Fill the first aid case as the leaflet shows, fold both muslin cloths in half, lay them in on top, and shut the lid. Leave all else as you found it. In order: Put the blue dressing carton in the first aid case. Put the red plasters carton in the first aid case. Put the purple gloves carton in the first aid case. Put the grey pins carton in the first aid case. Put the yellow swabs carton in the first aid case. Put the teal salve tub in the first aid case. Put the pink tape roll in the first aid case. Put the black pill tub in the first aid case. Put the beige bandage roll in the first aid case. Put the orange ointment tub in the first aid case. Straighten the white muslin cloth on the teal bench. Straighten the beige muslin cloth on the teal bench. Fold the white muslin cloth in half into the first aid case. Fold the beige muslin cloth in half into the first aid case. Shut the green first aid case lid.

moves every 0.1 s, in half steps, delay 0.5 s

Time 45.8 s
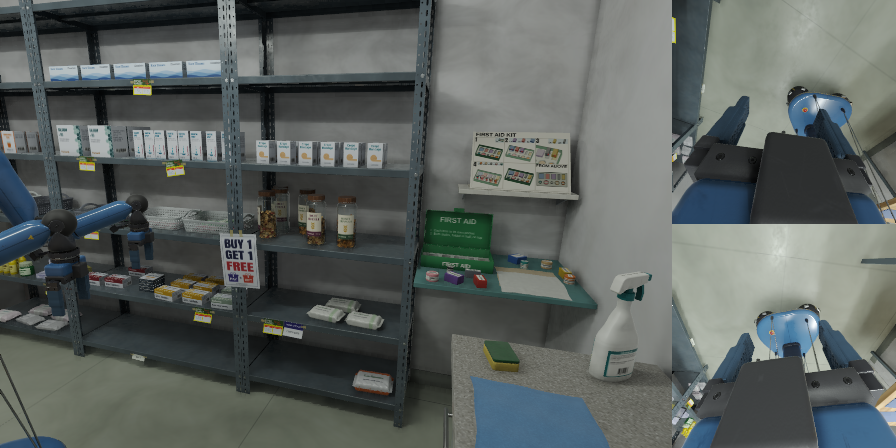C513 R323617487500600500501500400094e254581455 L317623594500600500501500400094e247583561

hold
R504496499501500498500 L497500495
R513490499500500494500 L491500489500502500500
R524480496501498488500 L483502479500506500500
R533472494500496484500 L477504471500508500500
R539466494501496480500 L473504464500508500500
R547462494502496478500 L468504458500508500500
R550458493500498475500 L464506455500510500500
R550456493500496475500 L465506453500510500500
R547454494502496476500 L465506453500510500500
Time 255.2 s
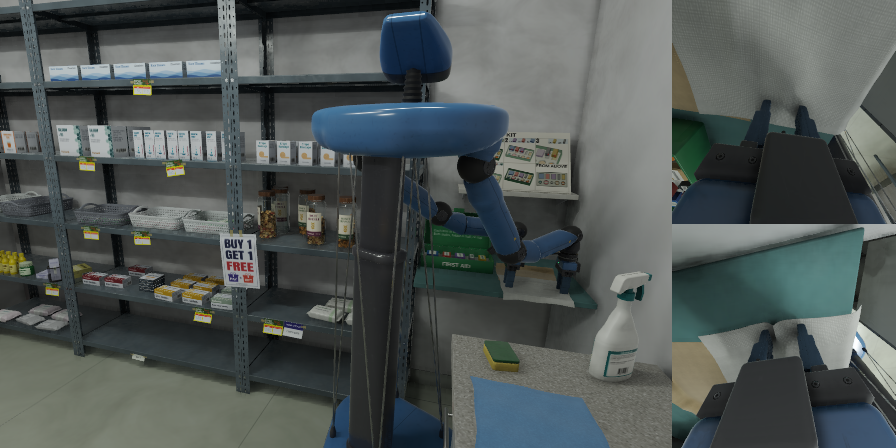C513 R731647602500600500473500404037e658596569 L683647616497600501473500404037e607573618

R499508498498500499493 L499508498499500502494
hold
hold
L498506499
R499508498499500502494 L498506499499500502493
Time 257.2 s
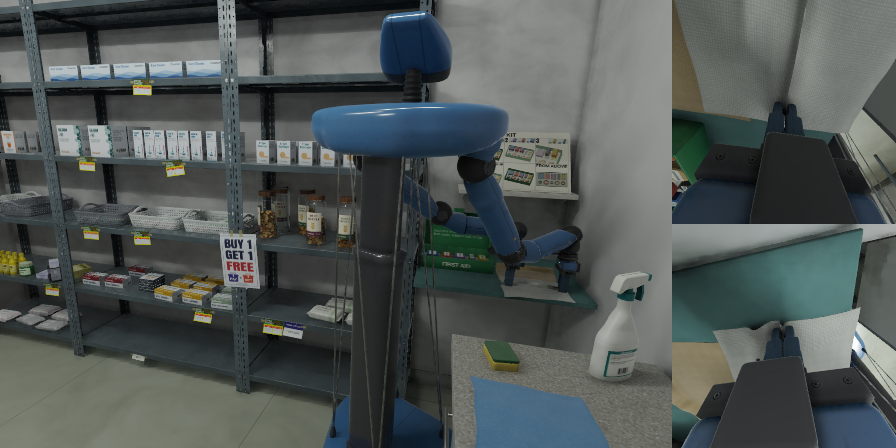C513 R731647601501600500473500404006e658596569 L683647616497600501473500404002e607573618

L496506499
hold
hold
hold
L498508499
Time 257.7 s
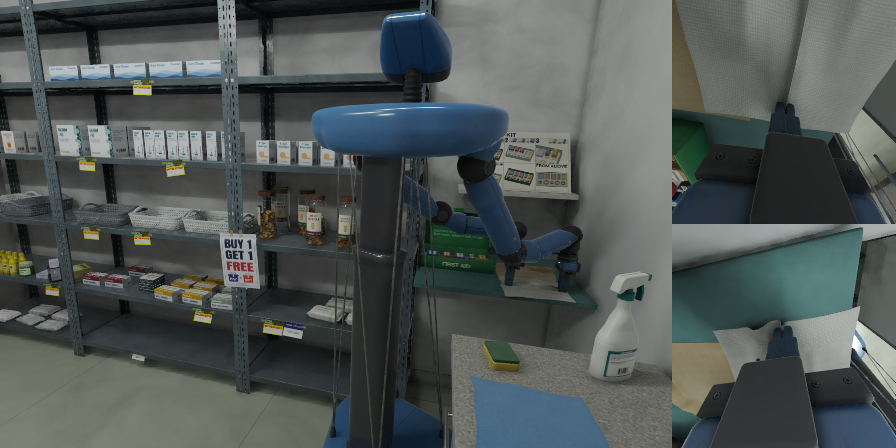C513 R731647602500600500473500404002e658596569 L683647616497600501473500404002e607573618

hold
hold
hold
hold
L496506499
hold
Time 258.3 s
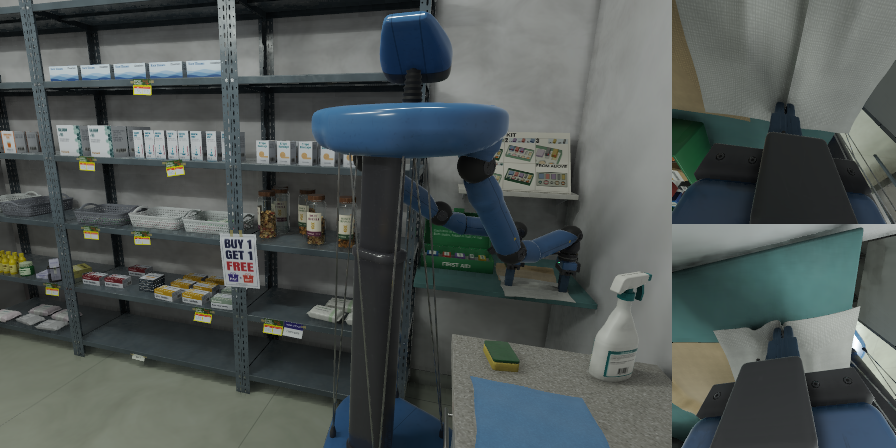C513 R731647602500600500473500404002e658596569 L683647616497600501473500404002e607573618

hold
L498508499
hold
hold
hold
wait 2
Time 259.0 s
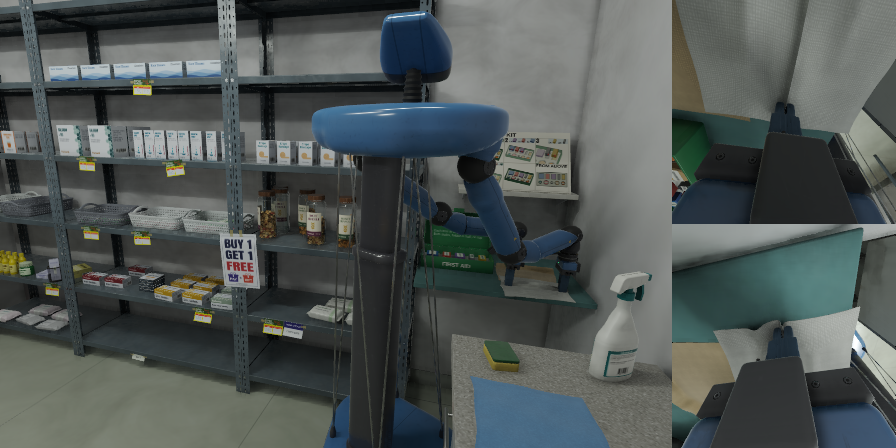C513 R731647602500600500473500404002e658596569 L683647616497600501473500404002e606573618

hold
hold
hold
L496506499
hold
L498508499
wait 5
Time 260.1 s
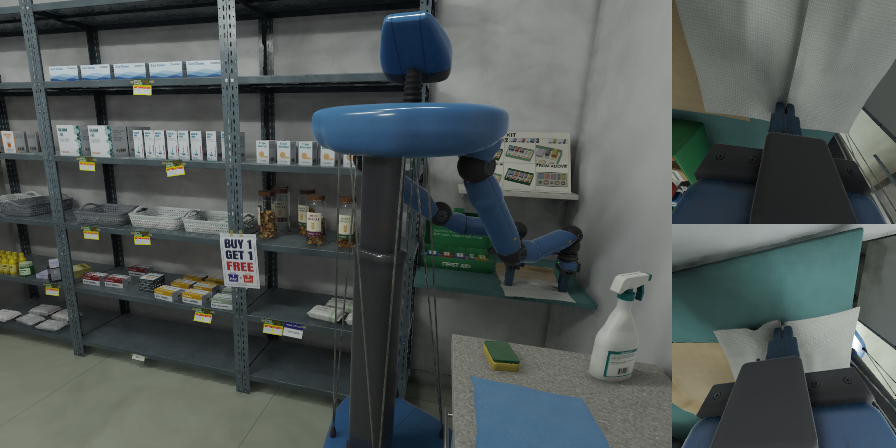C513 R731647602500600500473500404002e658596569 L683647616497600501473500404002e606573618

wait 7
L498506499
hold
L498508499
hold
hold
hold
hold
hold
hold
L496506499
hold
L498508499
hold
hold
hold
hold
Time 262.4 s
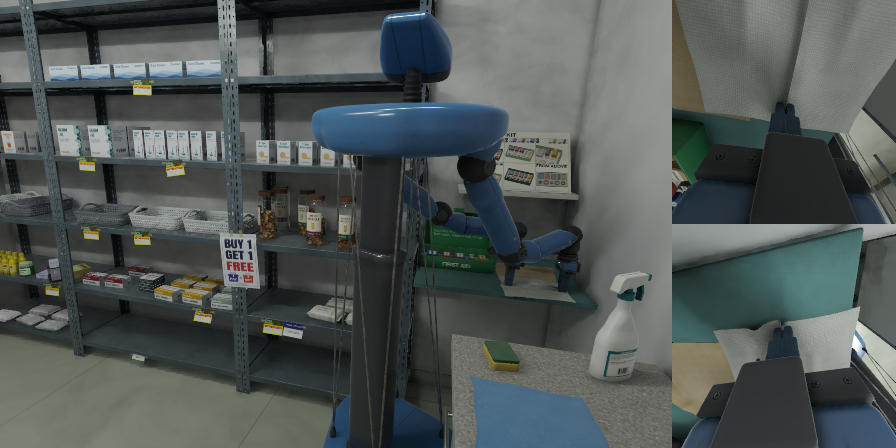C513 R731647602500600500473500404002e658596569 L683647616497600501473500404002e607573618

R501504498 L498504499
R500498500 L498498499
R500488500 L498488499
R500478500 L498480499
R500472500502500499500 L498472499502502501500
R499468502 L498468501504502499500
R499464502505500497500 L499466502506500500500
R501462504507500498500 L499464502506500500500
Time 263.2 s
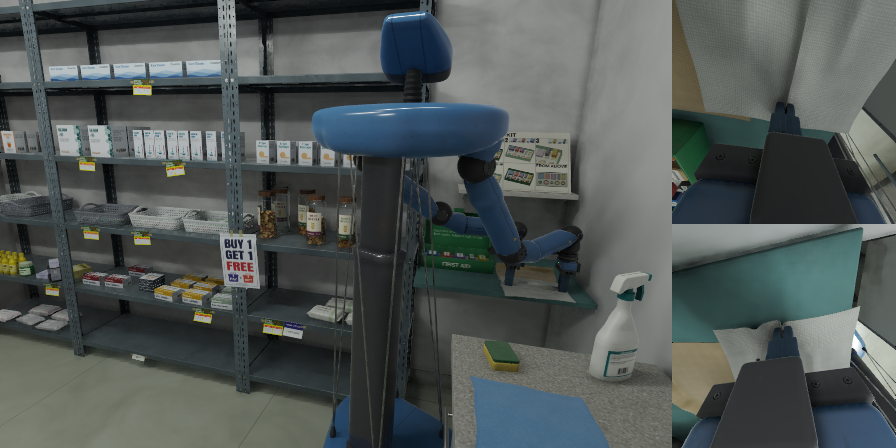C513 R731647602500600500473500404002e658596569 L683647616497600501473500404002e606573618

R501464504507500496500 L501462502509500498500
R500464506507500496500 L501464504509500498500
R500464506510500494500 L502464507511500497500
R502464509510500494500 L501464511511500497500
R503468511512500495500 L501466511511500497500
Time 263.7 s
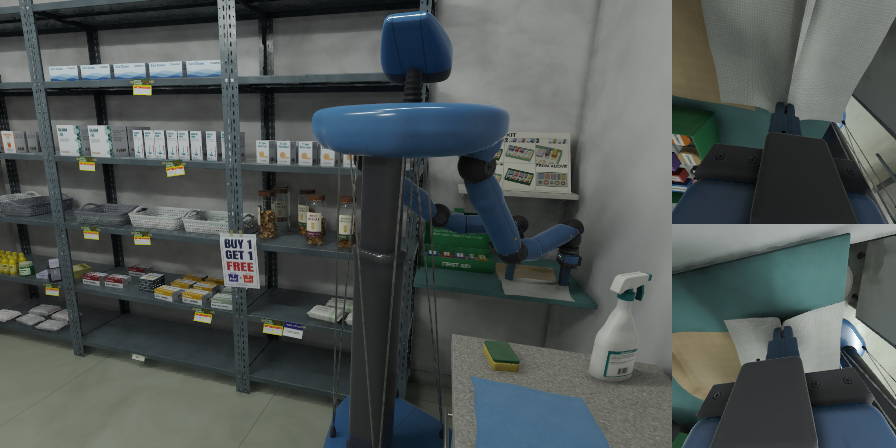C513 R731639602501600502473502404002e658596568 L683640616497600503472502404002e605575617

R504468516512500495500 L503468513513500497500
R504470516512502495500 L504470516513500497500
R504470518512502495500 L505470518513500497500
R503470519514500495500 L503470519513500497500
R504472522514500495500 L503470521514500495500
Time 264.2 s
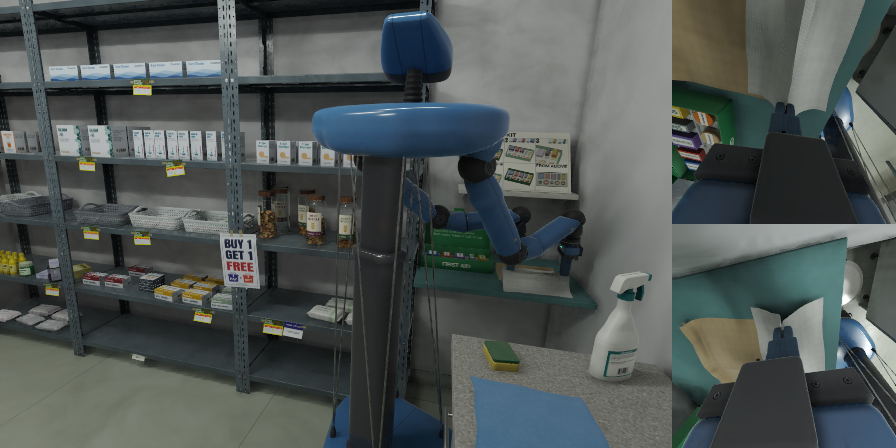C513 R731629604506599510473511404002e658596567 L683629618499599512473512405002e604576616

R504472524514500495500 L502474523513500497500
R502472523513500497500 L502474523513500497500
R501474525511500497500 L501474525513500497500
R503474528513498497500 L501474527513500497500
R503476528513498497500 L502474530513500497500
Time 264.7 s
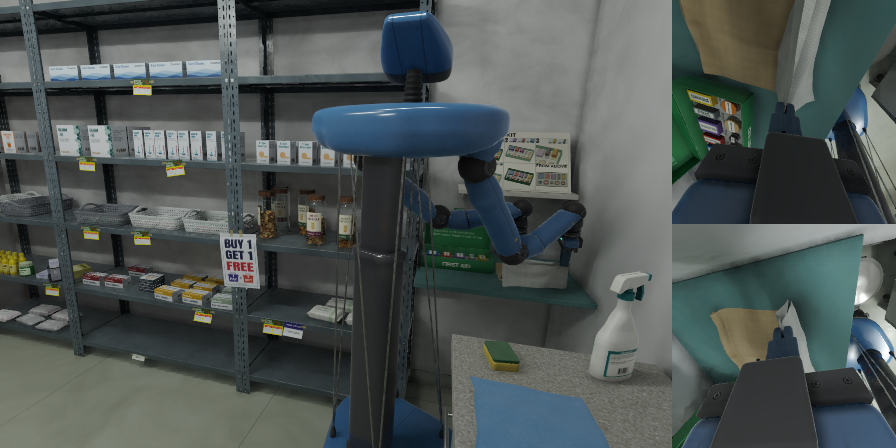C513 R732621608510597521473523407002e659596567 L685621622502597524473524407002e604576615

R501476527513500499500 L503476528513500497500
R501476527513500499500 L501476525511500497500
R501478525511500499500 L501478525511500499500
R501482521509500498500 L500482523511498499500
R501484519509498498500 L501484519509498498500
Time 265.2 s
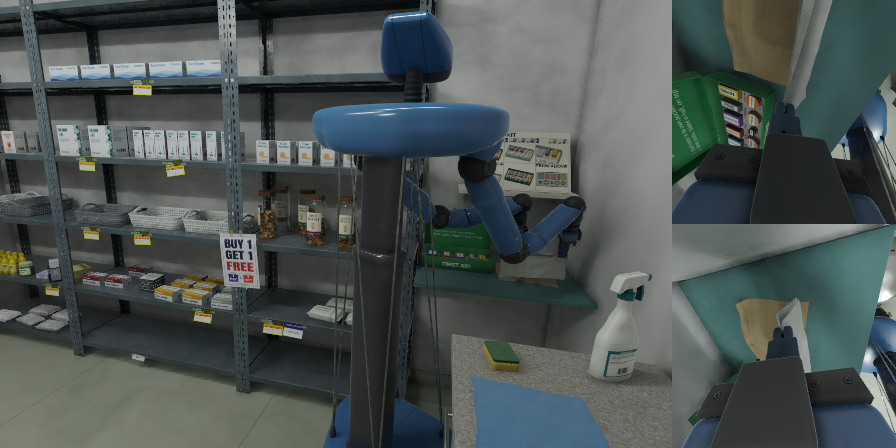C513 R733614615513594533474535410002e660595568 L685614629505593536474536410002e604576614

R500488515509498498500 L501488513
R500492508 L500492508504500499500
R499496504 L499496504
hold
hold
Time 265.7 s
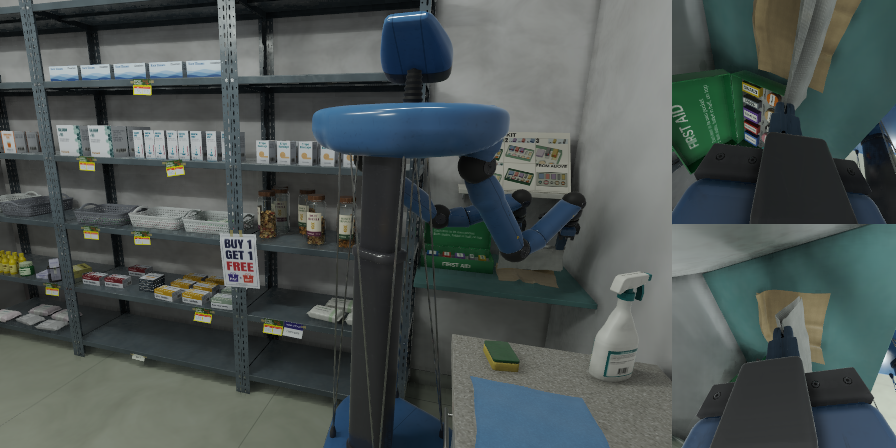C513 R734608622514590541475544414002e661594569 L686608636507589544475545414002e605576615

hold
hold
hold
hold
hold
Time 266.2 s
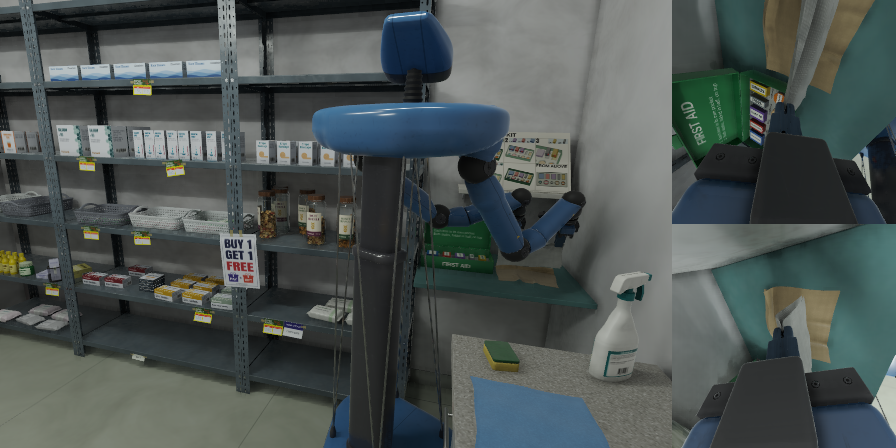C513 R734606624514588545476548415002e661593569 L686606638508587548476548416002e605576615

hold
hold
hold
hold
hold
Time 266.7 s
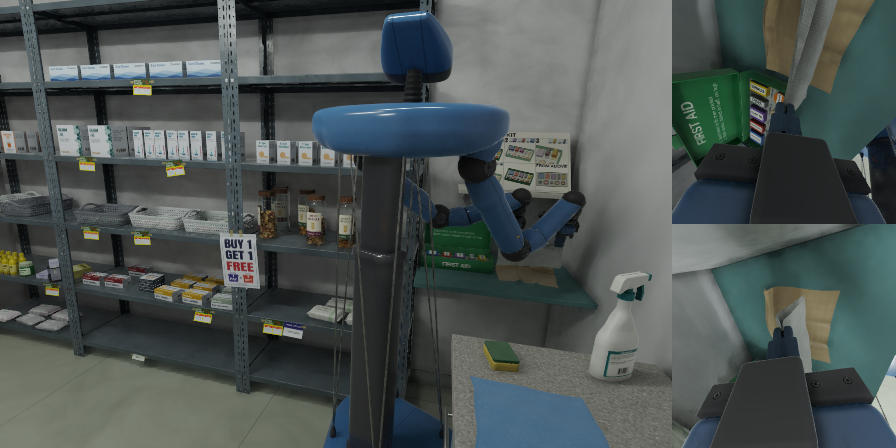C513 R734606624514588545476548415002e661593569 L686606638508587548476548416002e605576615

hold
hold
R498496506504500499500 L498498508502500499500
R498494516506500500500 L498496516504500499500
R496494524509500498500 L496494524507500498500
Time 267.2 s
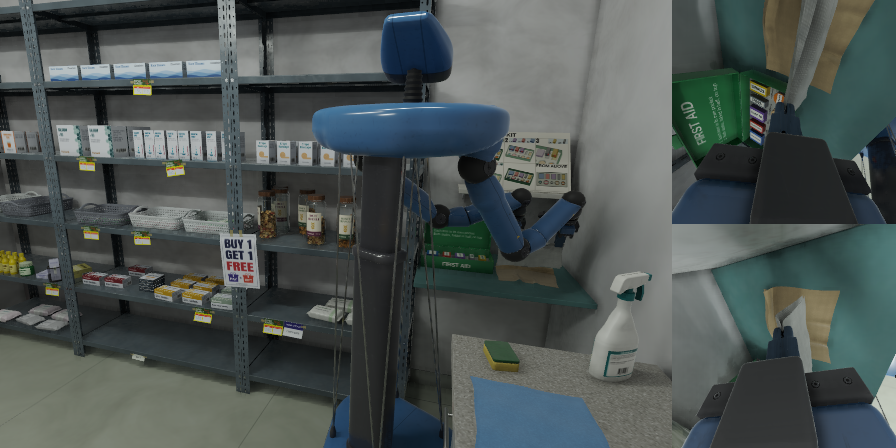C513 R734606624514588545476548415002e661593569 L686606638508587548476548416002e605576615

R494492529511500497500 L494490531509500496500
R490490537513500497500 L490492539511500497500
R485490541513500497500 L485492541514500495500
R480492544513498497500 L478494544516500496500
R475494547516498496500 L475494547515498498500
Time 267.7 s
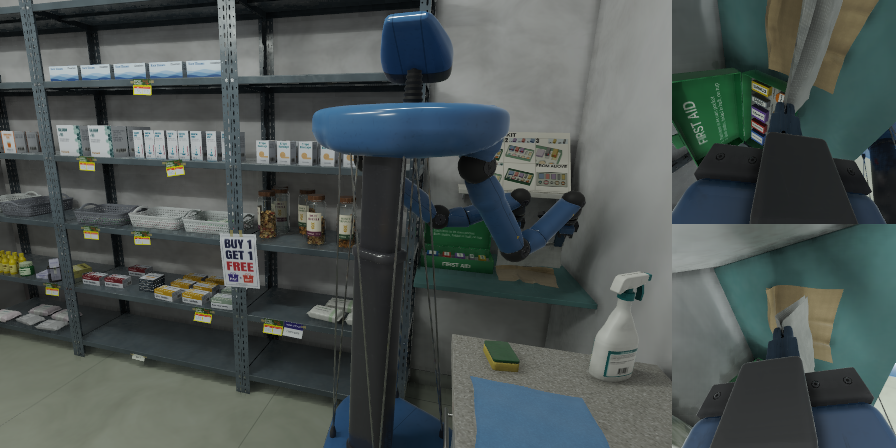C513 R733605626514587548476550417002e661594570 L686605640508587549476550417002e604576616

R473494547516498496500 L473494547513498497500
R471496546515498498500 L471496546514498495500
R467496545515498498500 L467498545515498498500
R466498543515500498500 L465498544515498498500
R464498542513500497500 L463500544513500497500
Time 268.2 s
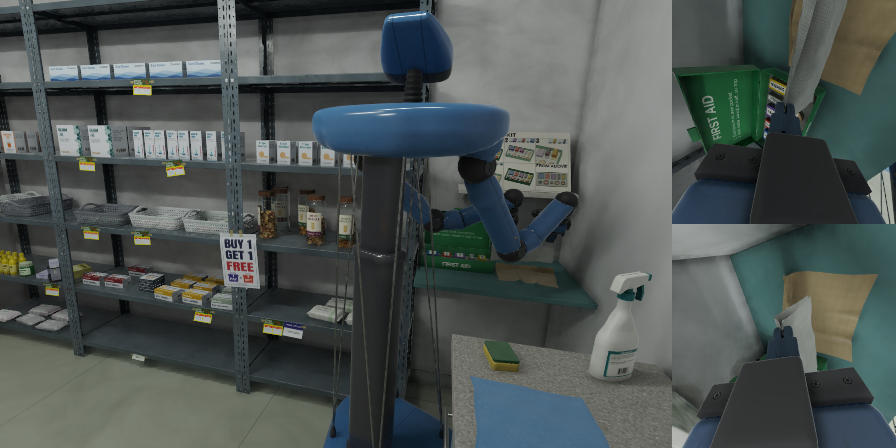C513 R730603636516581557478559423002e658595571 L682604650511580559478560423002e600581618

R462500541513498497500 L462500541513498497500
R462500541513498497500 L462500541513498499500
R462500541513498497500 L462500541513498499500
R460500539513500497500 L460500539513498499500
R459500539511500497500 L459502539513498497500
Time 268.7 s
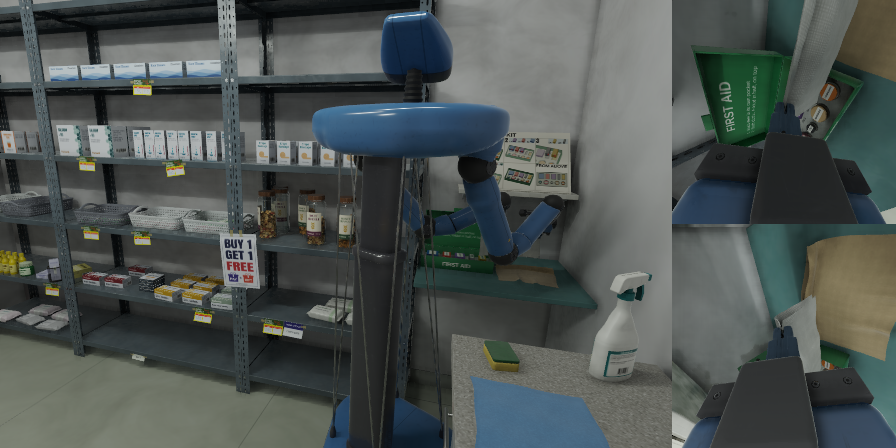C513 R723603648517572567480569430002e652598572 L675603662512573568480569430002e592589621

R459500539511498497500 L459502539511498497500
R459500537511498499500 L457500536511498499500
R457502536511498499500 L457500536511498499500
R457502536511500497500 L457504536511498499500
R457504536511500497500 L457504538511498499500
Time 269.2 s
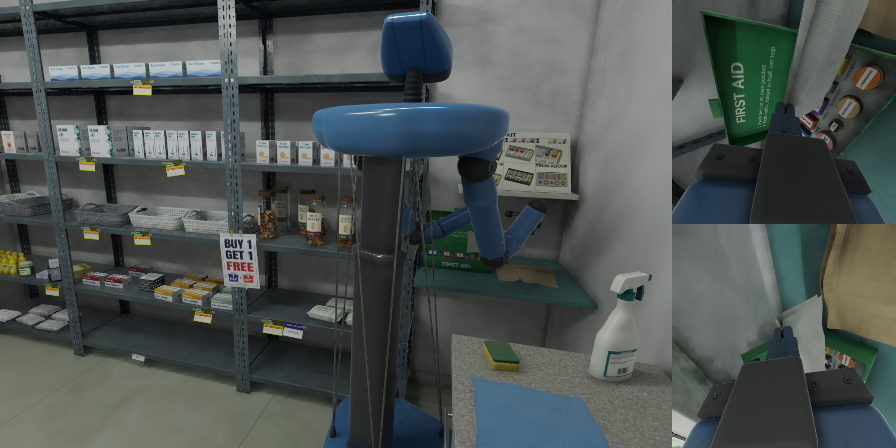C513 R711603661518563576483578440002e644602572 L664603674512563577483577439002e583596624

R457504536511498499500 L457504536511498499500
R457506536511498499500 L457506536511496499500
R459506537511498499500 L457508536511496499500
R462508533509500498500 L462508533511498499500
R465508530509500498500 L464508532508498500500
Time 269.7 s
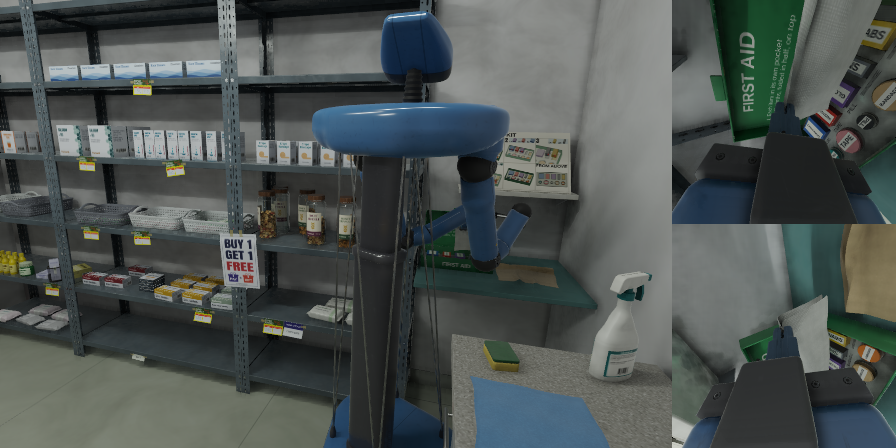C513 R700603671519555582485584447002e637604572 L652604685512555583485584447002e572602626

R468506527507498498500 L467508528506496500500
R473506524507498498500 L473506522506498500500
R481506518 L481504516506498500500
R487504511 L486504513
R495500505502500501500
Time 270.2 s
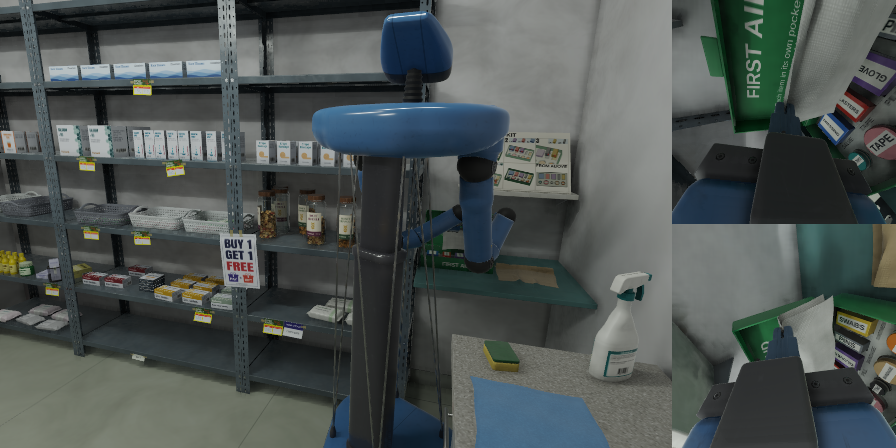C513 R688605681519547586487588455002e631606571 L641605695511546588487588455002e561606627

L498500501
R500500500
hold
hold
hold
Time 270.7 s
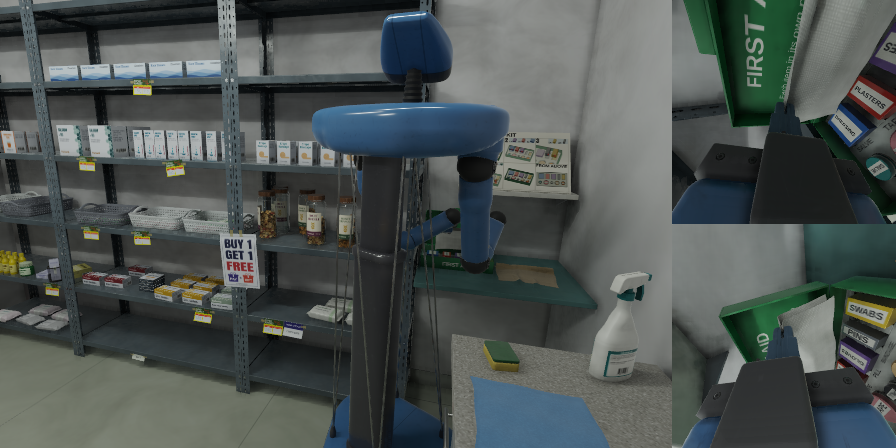C513 R682607687518542589488591459002e628606572 L634607701509542590489591459002e556608627

hold
hold
hold
hold
R499502498 L500502500
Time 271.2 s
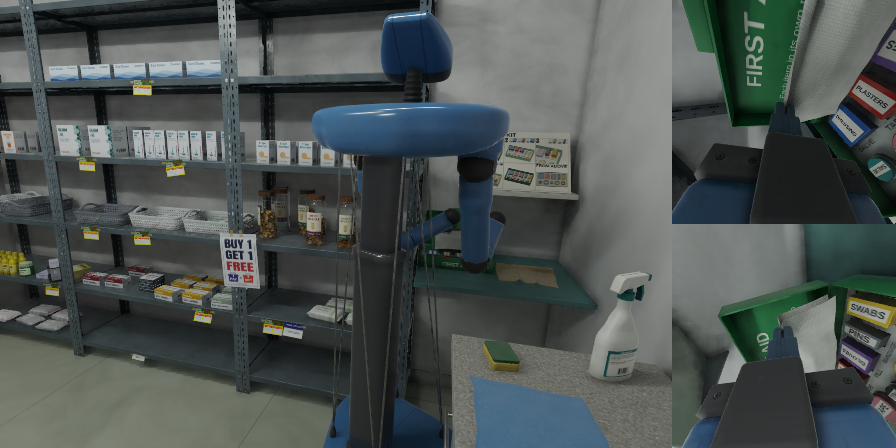C513 R682607687518542589488591460002e628606572 L634607701509542590489591459002e556608627

R499506498498500499500 L498506499
R498512499 L499510498498500501500
R498516499498500501500 L499512498496500501500
R497518495496498501500 L497514497496500501500
R496520493493498502500 L495516495495500503500
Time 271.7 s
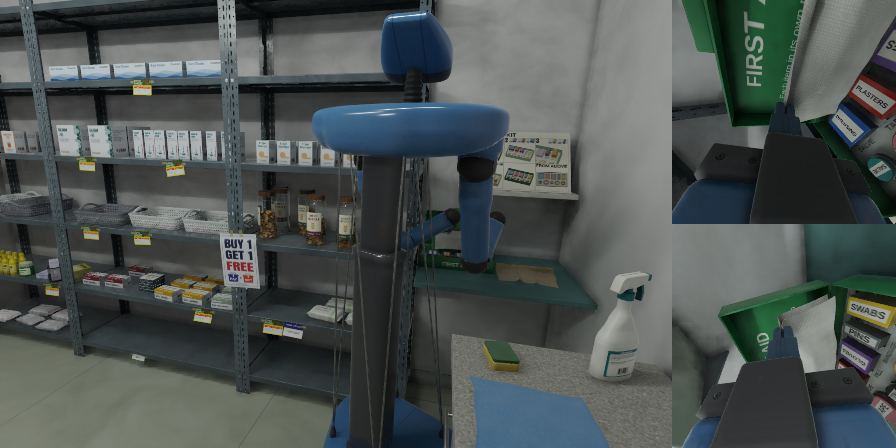C513 R682607687518542589488591460002e628606572 L634607701509542590489591459002e556608627

R496522491493500502500 L496518491493500502500
R495522488493500502500 L495518486493500502500
R494520484491500502500 L494518484491500502500
R495518482491500502500 L495518482491500502500
R495518482493502502500 L495516482493500502500
